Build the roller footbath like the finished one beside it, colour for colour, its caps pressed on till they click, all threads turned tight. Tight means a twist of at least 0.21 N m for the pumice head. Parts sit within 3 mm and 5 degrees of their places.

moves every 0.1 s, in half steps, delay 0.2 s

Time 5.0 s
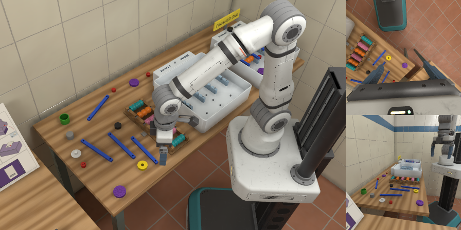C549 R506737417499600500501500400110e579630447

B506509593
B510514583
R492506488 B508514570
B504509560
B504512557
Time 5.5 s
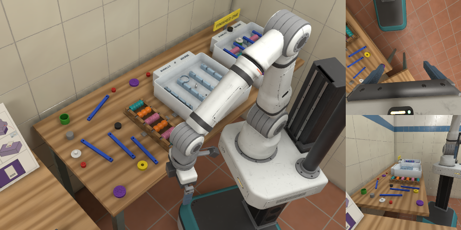C549 R517738383500600500532500405110e578630435

R501500497500502500500 B503515546
B500513538
R501496511 B499513535
R501496506 B500515524
B498515514
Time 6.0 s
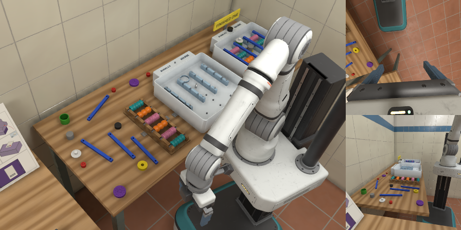C549 R527737370500600500547500412110e579630429

R496500502
hold
hold
hold
hold
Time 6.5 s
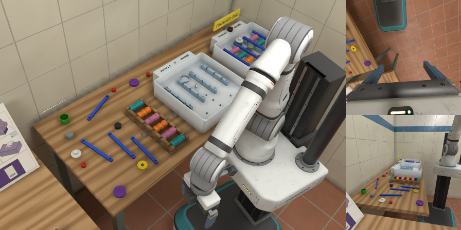C549 R529737367500600500550500413110e579630428

hold
hold
hold
hold
R497504520500504500460 B500500500
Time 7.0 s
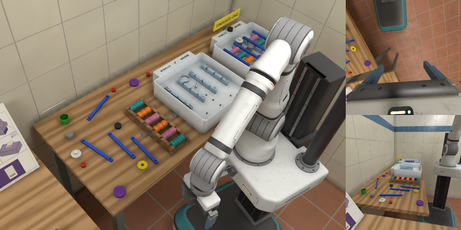C549 R528737367500600500550500413110e579630428

R493508544500508500460
R487514572499514498460
R488518594500518500460
R487520606500518500460
R482524608502520499460
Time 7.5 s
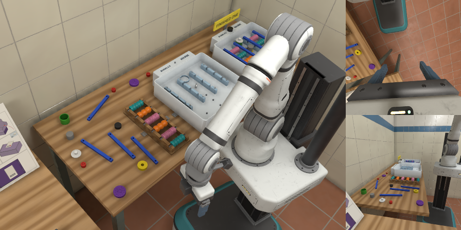C549 R526740378500600499543499410085e580629432

R480524609502520499466
R483522610501520502500
R483522610501520502500
R483522610503520501500
R483522610503520501500
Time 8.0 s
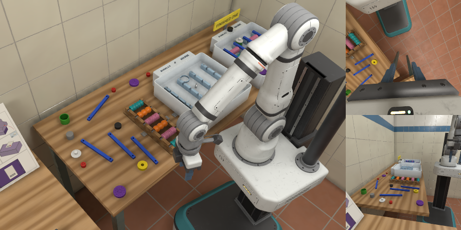C549 R523746407500600499526499403040e585628441

R483522610503522501500
R481522611502522499500
R481524611502520499500
R481524611503520501500
R482522613503520501500
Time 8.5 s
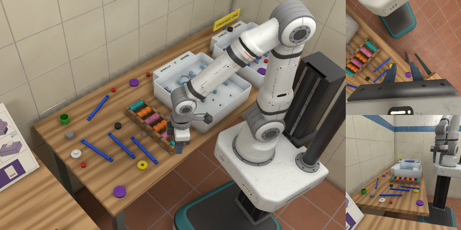C549 R518752436501600499507499400037e584628444

R482522613502520499500
R481524611502520499500
R481524611503520501500
R481524611503520501500
R481522611503520501500
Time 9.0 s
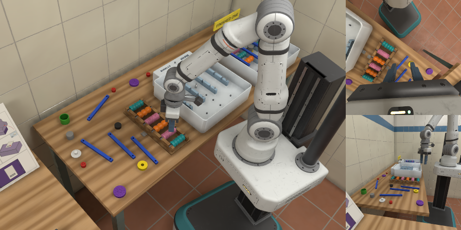C549 R514758465501600499488499401037e574629449

R481524611502522499500
R482524613502522499500
R482524613501520502500
R481522611501520502500
R481522611502520499500
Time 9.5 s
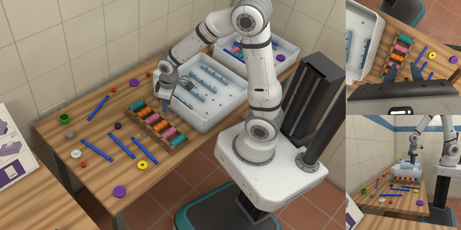C549 R509764494501600499469499405037e562634462

R481524611502520499500
R481526611502520499500
R483526610503520501500
R483526610503520501500
R483528610500520500500
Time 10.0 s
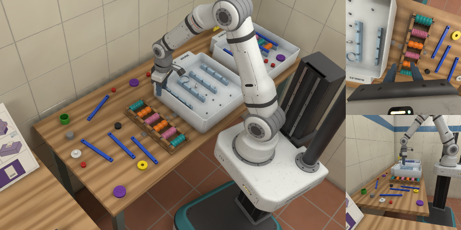C549 R505770523500600499453500412037e553642480

R480528609500520500500
R482530608502520499500
R483530608503520501500
R482534606503520501500
R482536606500520500500
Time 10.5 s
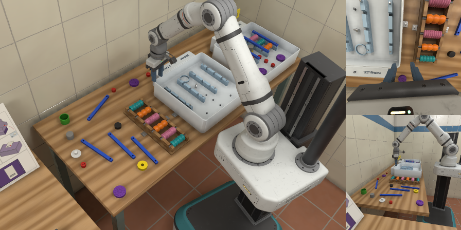C549 R501778552501600499437500422037e546656498

R482538604500520500500
R483542603503520501500
R484548600503520501500
R484554596501518502500
R486562582500514500500
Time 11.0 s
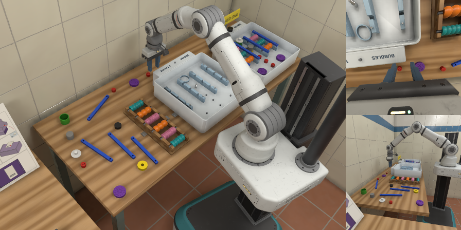C549 R496788580500600500424500435037e542676515

R489566562502512499500
R493554535
R497538515
R499522503501500502500
R498512501
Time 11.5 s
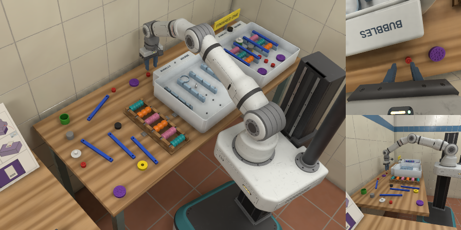C549 R494803596501600499417500444037e539703526

R499506498
R499502498
hold
R500500500
hold
hold
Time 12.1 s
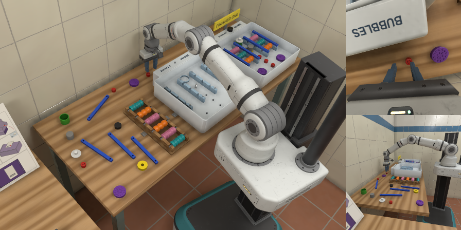C549 R494805596500600500417500444037e539705527

R487500489
R477500481
R479510486
R493522495
R500528500
R500526500
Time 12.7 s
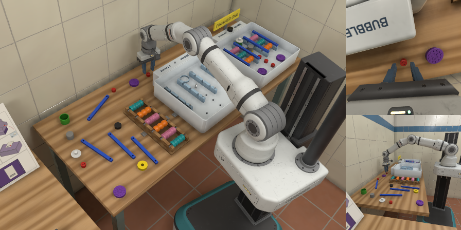C549 R490807594500600500417500444037e537705526

R499520498
R500514500
hold
hold
R500500500500500500463
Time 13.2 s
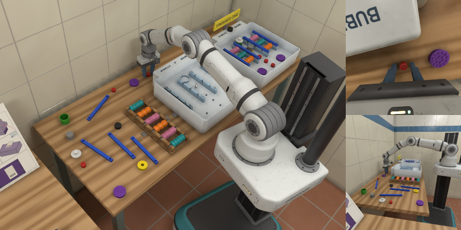C549 R490812594500600500417500444037e536709526

hold
hold
hold
hold
hold
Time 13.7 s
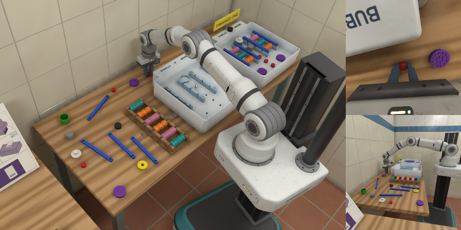C549 R490813594500600500417500444021e536710527

R500496500
R500478500
R502458499
R507430496500504500500
R513412491500508500500
R530406480500518500500
R546418472500528500500
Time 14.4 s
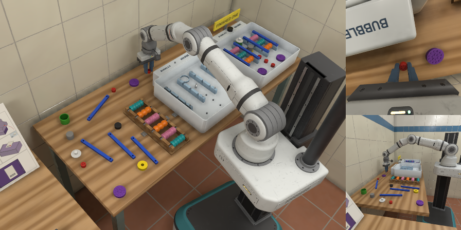C549 R491804594500600500417500445021e537703525

R559444465499534498500
R564470463499536498500
R566490462499538498500
R565496460500538500500
R565498460500538500500
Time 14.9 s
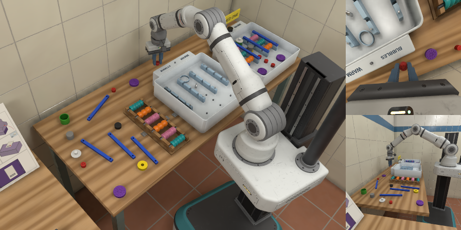C549 R503787586500600500406500467021e545679519

R563498461500536500500
R564500463497536499500
R566500462497538499500
R565500460500538500500
R565498460500538500500
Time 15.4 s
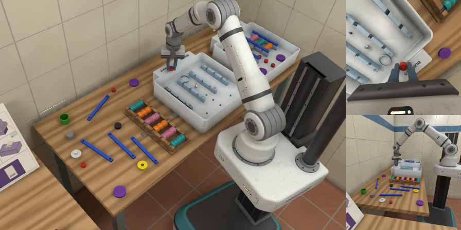C549 R520786575500600500400500501021e554666515

R563498461499538498500
R564500463499538498500
R564500463500536500500
R565500460500536500500
R565498460499538498500
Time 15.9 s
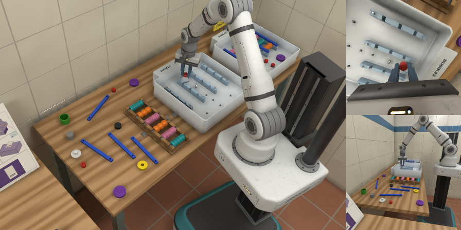C549 R537786565500600500407500535021e562657510

R565500460499538498500
R563504461500538500500
R562514463500536500500
R547540474499526498500
R526564484499514498500
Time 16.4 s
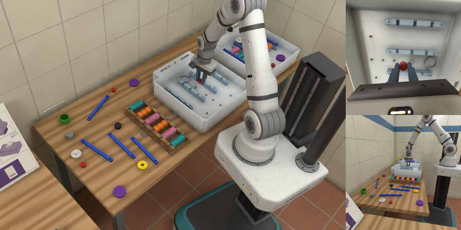C549 R554787554500600500424500565021e571651506

R510560493
R502538499
R500518500
R500510500
R500506500
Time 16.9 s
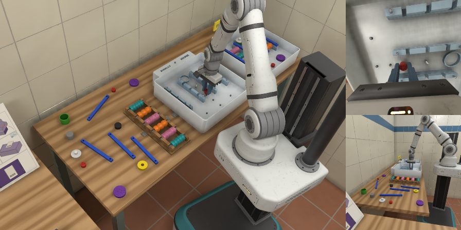C549 R561799550500600500433501574021e572656512

hold
hold
hold
R503500505
R506502508
R505506506
